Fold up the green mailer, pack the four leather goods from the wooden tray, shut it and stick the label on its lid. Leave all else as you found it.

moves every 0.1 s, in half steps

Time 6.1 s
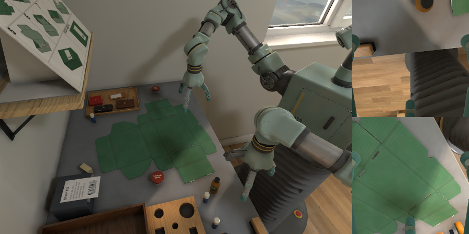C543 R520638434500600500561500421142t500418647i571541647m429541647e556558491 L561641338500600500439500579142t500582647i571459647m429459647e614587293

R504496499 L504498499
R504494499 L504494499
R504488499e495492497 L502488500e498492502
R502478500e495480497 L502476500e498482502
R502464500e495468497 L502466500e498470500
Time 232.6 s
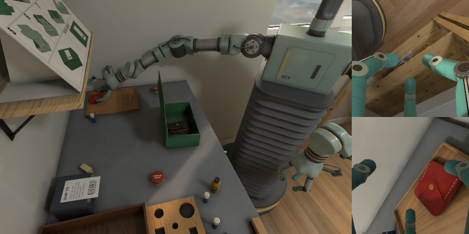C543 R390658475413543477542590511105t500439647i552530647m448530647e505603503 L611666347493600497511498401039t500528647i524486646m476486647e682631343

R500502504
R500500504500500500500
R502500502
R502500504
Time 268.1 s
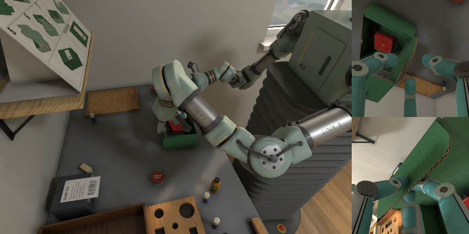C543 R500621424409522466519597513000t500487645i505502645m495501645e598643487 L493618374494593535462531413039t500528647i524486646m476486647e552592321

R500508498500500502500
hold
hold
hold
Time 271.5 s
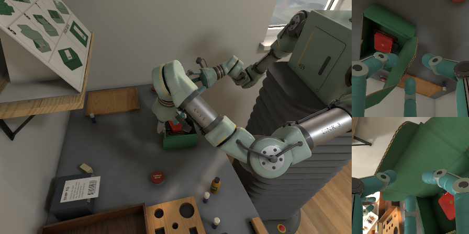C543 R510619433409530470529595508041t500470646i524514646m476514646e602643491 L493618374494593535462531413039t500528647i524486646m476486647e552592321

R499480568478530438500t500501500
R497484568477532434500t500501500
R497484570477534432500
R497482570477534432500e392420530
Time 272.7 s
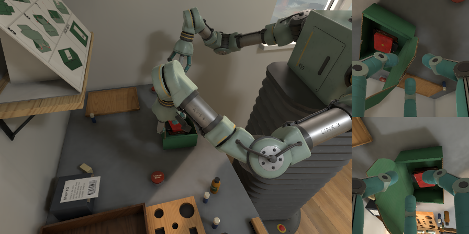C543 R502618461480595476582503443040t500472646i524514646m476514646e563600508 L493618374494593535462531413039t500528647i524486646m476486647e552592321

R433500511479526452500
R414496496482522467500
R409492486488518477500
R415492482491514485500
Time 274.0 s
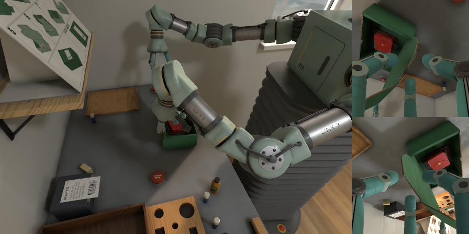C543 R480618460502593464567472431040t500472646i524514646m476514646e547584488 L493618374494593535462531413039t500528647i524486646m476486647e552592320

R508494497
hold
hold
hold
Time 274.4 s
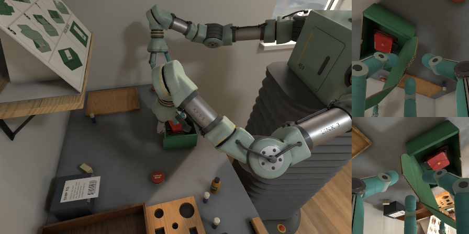C543 R480618460502593464567472431040t500472646i524514646m476514646e547584488 L493618374494593535462531413039t500528647i524486646m476486647e552592320

R491512489t500503500i498499500m502499500 L496512504500498504500t500496500i498501500m503502500
R481528481500500498500t500504500i496498500m504498500 L489528507499498508500t500494500i496502500m504503500
R482540475t500504500 L489540511499498508500t500494500m504503500
R494540477t500504500i496498500m504498500 L493542512t500494500i496502500m505503500
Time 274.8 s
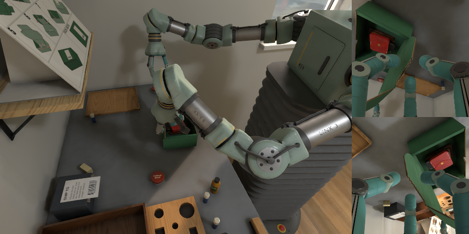C543 R477622457503593464567471431033t500476646i521512646m479512646e545583483 L491622375491593535461529412031t500522647i521488646m479488647e553595322

R507534484t500504500i496498500m504498500 L501534512t500494500i496502500m505503500
R515524491t500504500i496498500m504498500 L507526513t500494500i496502500m505503500
R514514495t500504500i496498500m504498500 L509516511t500494500i496502500m505503500
R512510497t500504500i496498500m504498500 L510510507t500494500i496502500m505503500
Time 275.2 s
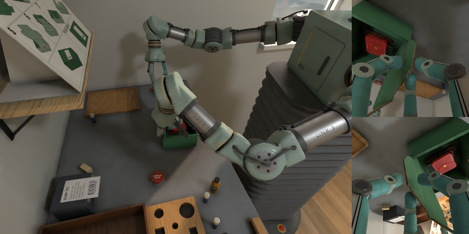C543 R477627455503593464567471431024t500480646i518510646m483510646e546587482 L491627377490593535461529412020t500516647i518490646m484491647e554599324

Rt500504500i496498500m504497500 Lt500494500i496503500m505503500
Rt500504500i496498500m504497500 Lt500494499i496503500m505503499
Rt500504500i496498500m504497500 Lt500494499i496503500m505503499
Rt500504500i496498500m504498500 Lt500494500i496502500m505503500
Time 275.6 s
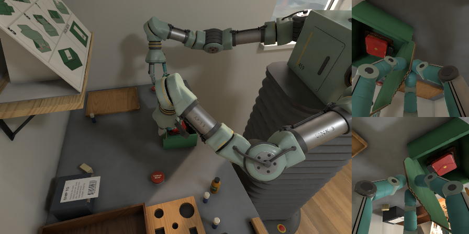C543 R478628455503593464567472431014t500485646i513508646m487507647e546588482 L492628377490593535461529412008t500509647i513493647m490494647e555600324

Rt500504500i496498500m504498500 Lt500501500i496502500m504502500
Rt500504500i496498500m504498500 Lt500501500i499500500m505502500
Rt500504500i496497500m504497500 Lt500495497i495503497m505503497
Ri500499500m505497500 Lt500488495i488507493m512506492
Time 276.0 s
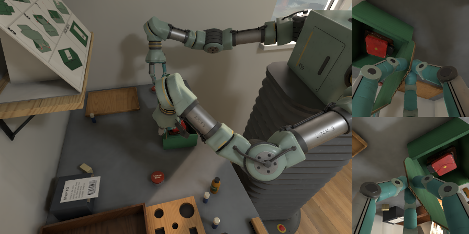C543 R478628455503593464567472431006t500489647i510506647m491505647e546588482 L492628377490593535461529412004t500508647i511494647m493496648e555600324

Rt500499500i500500499m506497499 Lt500483491i482510488m518510487
Rt500505497i492495495m507497495 Lt500486493i484509490m516509489
Rt500511494i484491491m513493490 Lt500489494i487508492m513508491
R508496501t500515491i479488486m518490486
Rt500514492i480489487m518491487
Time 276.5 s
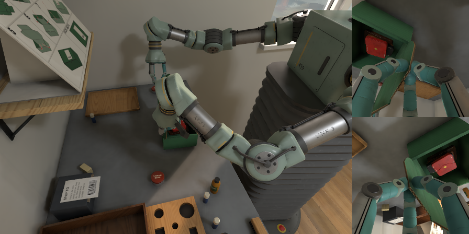C543 R478628455503593464567471431000t500492645i508505646m494502646e546588482 L492628377490593535461529412000t500505646i510494646m494496647e555600324

Rt500513493
hold
L504496498
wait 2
R520496499498522502500 L518496503500478502500
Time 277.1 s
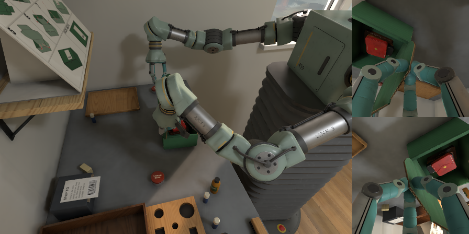C543 R478628455503593464566472431000t500493645i508505646m494502646e546588482 L492628377490593535462529412000t500505646i510494646m494496647e555600324

R534498500498544504500e537562547 L533496510502456504500
R546498499496560504500e552576560 L543498515504438504500
R548496495494566502500e549564552 L543498521506434502500i487507492e521530487
R545498489492566497500 L538498525506432500500t500488493i485508491m514509490e514522499
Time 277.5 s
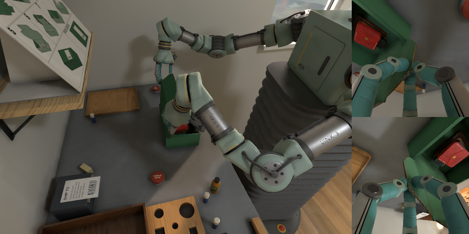C543 R485628456488593464539471413000t500492646i509504646m495502645e554599493 L498628379476592530494529405000t500506647i511496646m494496646e559604319

R541500481492568495500 L534500528508432499500t500486492i483508490m515510489
R538502475490566495500 L530500532510432499500t500484491i481509488m517510487
R536502470486566495500 L526502536514434501500
R536502470482566497500 L525502538518434501500
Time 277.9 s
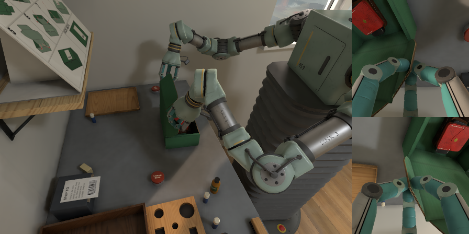C543 R490629453476591466502465406000t500492646i508504646m494501645e561605500 L502629384465591523531535412000t500506647i510496646m494497646e560606319

R534504468480566497500m518493488e531538510 L523504540520436503500e504526528
R532506470478564496500i482489487m518493488e532542504 L521504538522436506500e508532531
R526508470474562498500e532546498 L517506537525438510500
R524508470470560502500e536550495 L514506535527438512500i483510488
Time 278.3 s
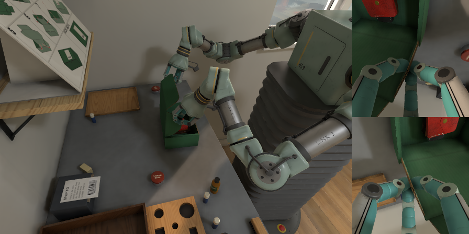C543 R495629449463587466467454418000t500492646i508505646m493500645e567612502 L505630390453586520559547435000t500505646i509495646m493498646e561611323

R522510467468560504500e539554489 L514508535529440514500
R528518472471548516500e559572486 L520516529522452524500
R535528482476532532500e593594486 L531526522509470541500
R541540493482514551500 L539536515498486556500
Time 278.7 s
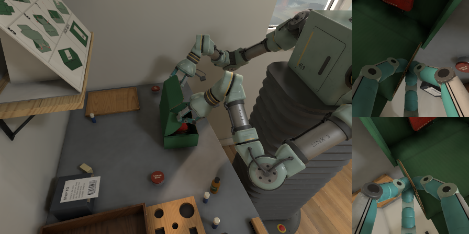C543 R500632445444575465454436438001t500492646i508505646m492500645e578623502 L508632394435575514564564457000t500505646i510494646m493497646e567620328

R542546499486502561500 L543542511490498563500e570560475
R540552503489494567500i482487487 L542548507487506565500e565542456
R536556507493488568500 L538552503485512565500e556526448
R530556508496488564500m519495488e649554484 L534550502486514561500i483512488e546518451
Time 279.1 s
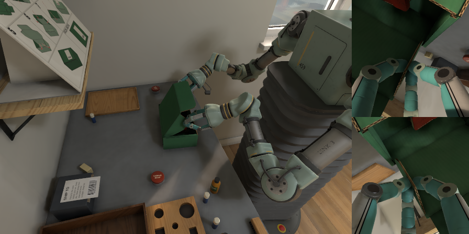C543 R506639446422546458484420442001t500492646i508505647m492499645e605640500 L514640395412546511536579451000t500505646i509494646m492498646e578630323

R523548510498490554500 L528544500486514553500e533510460
R516534507499494540500 L520528501489510537500
R508520505i482486486 L512514501
hold
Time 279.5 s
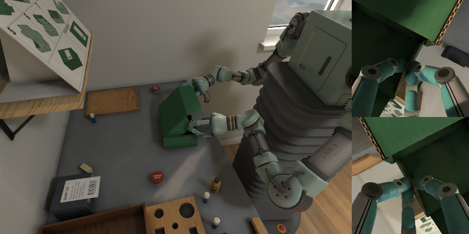C543 R508644447415528455503418443001t500492646i508506647m492500645e621644499 L517645395405528513517582445000t500505646i510494646m492498646e583631318

Rm519494488
hold
hold
hold
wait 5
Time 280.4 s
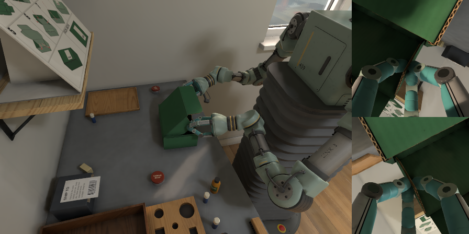C543 R508644447415528455503418443001t500492646i508506647m492500645e622644499 L517645395405528513517582445000t500505646i510494646m492498646e583632318

hold
hold
hold
hold
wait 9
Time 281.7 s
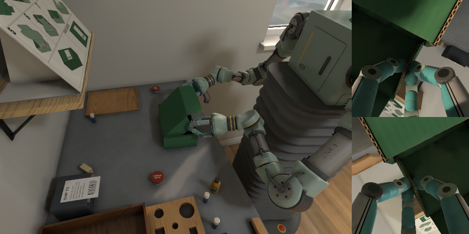C543 R508644447415528455503418443001t500492646i508506647m492500645e622644499 L517645395405528513517582445000t500505646i510494646m492498646e583632318

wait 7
Rt500507496i490492493m511497494
Rt500501500i499499500m501500500
Rt500499500i501501500m499501500
Rt500497500i502501500m498501500
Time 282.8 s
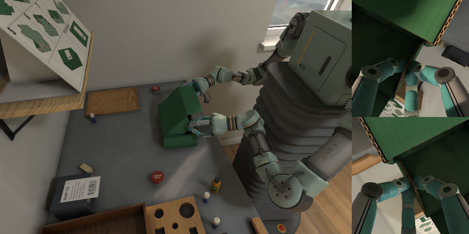C543 R508644447415528455503418443003t500492646i509507647m491501646e622644499 L517645395405528513517582445000t500505646i510494646m492498646e583632318

Rt500496499i503501499m497501499
Rt500492500i506502499m494504500
Rt500482501i513506500m488510501
Rt500472500i519510500m480516501
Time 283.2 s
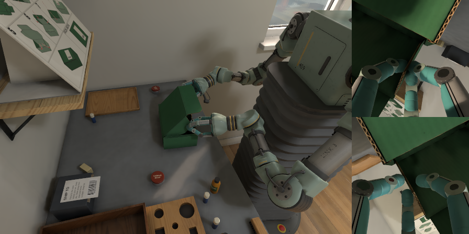C543 R508645447415528455503418442025t500477646i517511646m482505646e622644500 L517644395405528513517582445000t500505646i509493646m492498646e583631318

Rt500470500i523513501m472521500
Rt500475500i524514500m467525497
Rt500478501i524514500m469522497 Lt500487493i485511490m517508490
Rm485509499 Lt500490494i488509492m513507492
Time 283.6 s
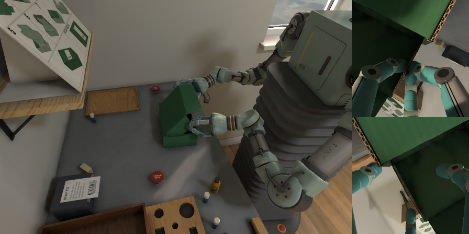C543 R508645447415528455503418442098t500444647i545527647m446532645e622644500 L517644395405528513517582445000t500504646i509493646m493497646e583631318

Rm497501501
Rm503497502
hold
Ri501500500
hold
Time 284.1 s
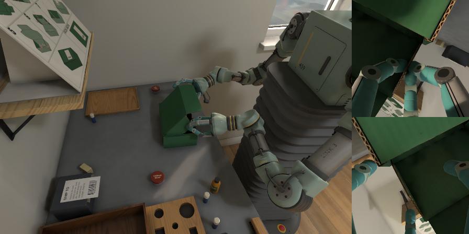C543 R508645447415528455503418442104t500440647i552530647m447530647e622644500 L517644395405528513517582445000t500505646i509493646m493497646e583631318

hold
Lt500489493i486511490m515508490
Lt500487493i484512489m517509489
R504496498 Lt500490495i488509492m514507492
R508496501
R524494502 Lt500489493i486511490m515508490
R550490505 Lt500487492i484512489m517509488
R561486520500502500500 Lt500489493i486511490m515508490
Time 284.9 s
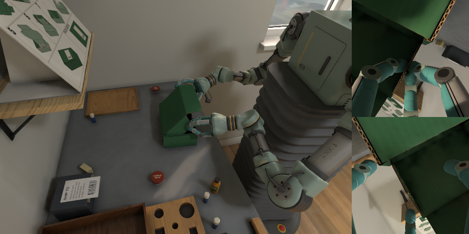C543 R511644448415528455503418443104t500440647i552530647m447530647e625643500 L517645395405528513517582445000t500504646i510493646m493497646e583631318

R547484545 Lt500487493i484512489m517509489
R523482568 Lt500488493i486511490m516508490
R503482578500502494500 Lt500490495i488509492m513507492
R491478568499506482500
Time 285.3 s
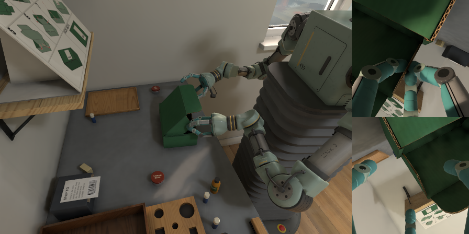C543 R517642458415529456502418442104t500440647i552530647m448530647e631638510 L517644395405528513517582445000t500504646i510493646m493497646e583631318

R483472547497514460500e436458550 Lt500489494i487510491m514507491
R476464528498520442500
R471460520499526432500 Lt500490495i488509492m514507492
R469460518499526428500
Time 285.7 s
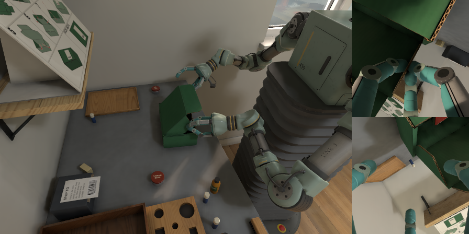C543 R514638464421548462478420444104t500440647i552530647m448530647e616630518 L517644395405528513517582445000t500505646i510493646m493497646e583631318

R469460520499528428500
R469460520499528428500 Lt500489493i486511490m515508490
R469458516501528428500 Lt500487492i484512489m517509488
R466456502503530430500 Lt500486491i483513487m519510486
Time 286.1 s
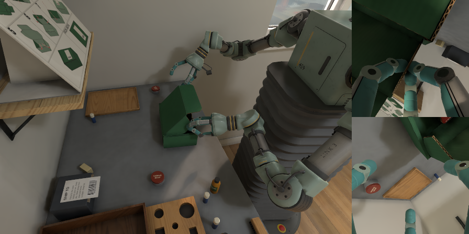C543 R508633467443577472438437452104t500440647i552530647m448530647e590615522 L517645395405528513517582445000t500504646i510493646m493497646e583631318

R460448477507536432500 Lt500488493i485511490m517509489
R455444455512540437500 Lt500490495i488510492m513507492
R452440444516544439500
R460444439516540447500
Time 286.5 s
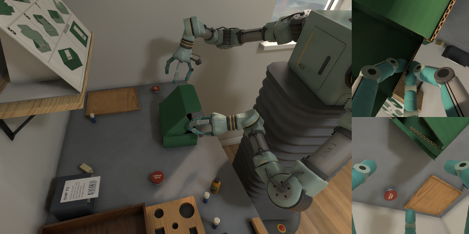C543 R501625463478597487408475469104t500440647i552530647m448530647e564595513 L517644395405528513517582445000t500504646i510493646m493497646e583631318

R477454430515530461500 Lt500489493i486511490m515508490
R494468419512518475500e432440415 Lt500487492i484512489m517509489
R506480412511510485500 Lt500486491i482513487m519510487
R510486409507506490500 Lt500488493i485511489m517509489
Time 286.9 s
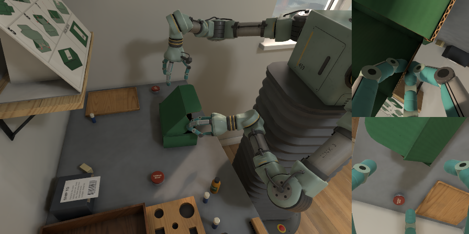C543 R498620450496600496402496482104t500440647i552530647m448530647e550581498 L517645395405528513517582445000t500504646i510493646m493497646e583631318

R514490409505504492500 Lt500490495i488510492m513507492
R518496409498502494500
R526502412492502495500e482510447
R530508414488500497500
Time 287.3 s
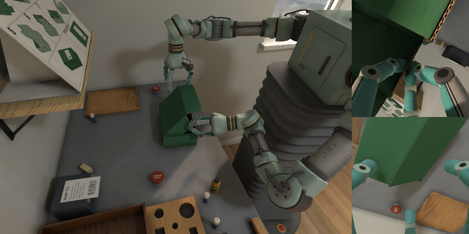C543 R501619435500600497401500484104t500440647i552530647m448530647e545578488 L517645395405528513517582445000t500504646i510493646m493496646e583631318

R534510414484500497500
R532510422484500497500 Lt500489493i486511490m515508490
R527508432486500497500 Lt500490494i487510491m514507491
R520506449490500499500 Li488510492
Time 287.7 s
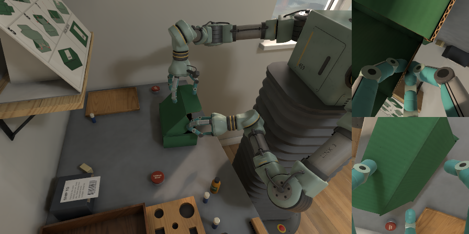C543 R506621421502599489401500484104t500440647i552530647m448530647e545582483 L517645395405528513517582445000t500504646i510493646m493496646e583631318

R512500471
R507498488
hold
hold
hold
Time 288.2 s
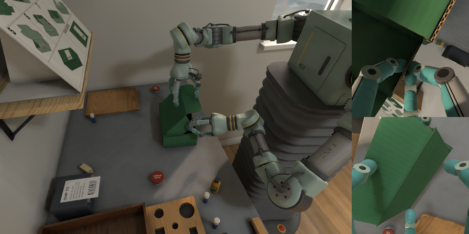C543 R507622417502599486401500484104t500440647i552530647m448530647e544583481 L517645395405528513517582445000t500504646i510493646m493496646e583631318

hold
R502498500
R500498502
hold
hold
R502498500
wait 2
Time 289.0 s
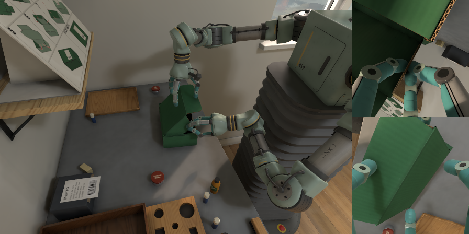C543 R507622417502599486401500484104t500440647i552530647m448530647e544583481 L517645395405528513517582445000t500504646i510493646m493496646e583631318

R506512506500502500500 Lt500495497i493506496m508504496
R507524511500504500500e508528503 Lt500499500i499501500m501500500
R507532513 Lt500501500i501499500m499499500
R505532508 Lt500503500i502499500m498499500
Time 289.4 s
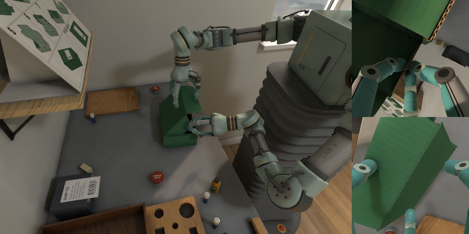C543 R508625418502599486401500485104t500440647i552530647m448530647e545586482 L517644395405528513517582445003t500505647i511492647m491495647e583631318

R504530504 Lt500504499i503498499m497499499
R502528500t500500499 Lt500510500i506497499m495497499
R502520500 L506496500t500518500i513493500m488493500
L514494503500502500500t500523500i518490500m482489500
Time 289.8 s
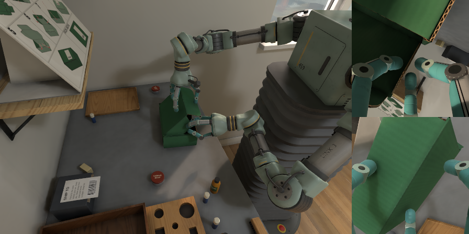C543 R508630419502599486401500485104t500440646i552530647m448530647e547590482 L517645395405528513517582445026t500520646i520487647m483491646e583631318

L540490507500504500500t500524500i520489500m480488500
L564486502500506500500i513494500m485491500
L566482473i506498500e531502460
Rt500500501 L549482437498504500500i501500500e525478428
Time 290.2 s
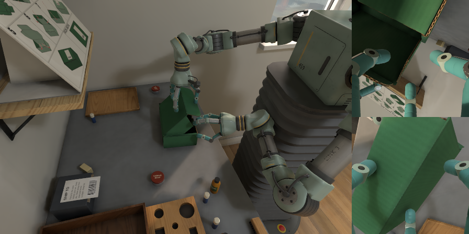C543 R508631419502599486401500486104t500440646i552530647m448530647e547590482 L526642393405528516515582444063t500540646i535480647m466481646e588633316

L518482415487510491500e503446404
L492484413475518480500e479416398
L465484421460526469500e451386404
L449484430449534460500e432360417
